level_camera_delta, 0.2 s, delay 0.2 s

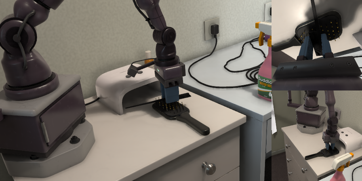R 50 404 854, 0 100 0, -25 0 97, 24. Camera 1216, -5 40 91, 99 13 0

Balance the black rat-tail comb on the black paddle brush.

R500508501500492500498
